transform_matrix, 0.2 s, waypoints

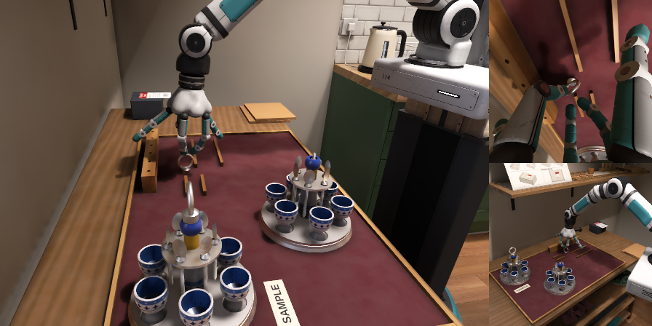R 708 -149 82, 12 1 -99, -6 100 0, 24, tips 0 -20 147, 110 -35 132, 12 16 147, -12 16 147, -113 -37 129. Base. Camera 937 601 431, -42 -79 -45, -89 45 4
matrix: -0.991 -0.059 0.121 0.708 -0.058 0.998 0.009 -0.149 -0.121 0.001 -0.993 0.082; gripper: 0.024; thumb: 0.000 -0.020 0.147; index: 0.110 -0.035 0.132; middle: 0.012 0.016 0.147; ring: -0.012 0.016 0.147; little: -0.113 -0.037 0.129
base: 0.000 0.000 0.000

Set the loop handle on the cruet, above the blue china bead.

matrix: -0.991 -0.063 0.121 0.707 -0.062 0.998 0.010 -0.149 -0.121 0.002 -0.993 0.064; gripper: 0.023; thumb: 0.000 -0.020 0.146; index: 0.113 -0.036 0.129; ring: -0.011 0.016 0.146; little: -0.114 -0.037 0.128
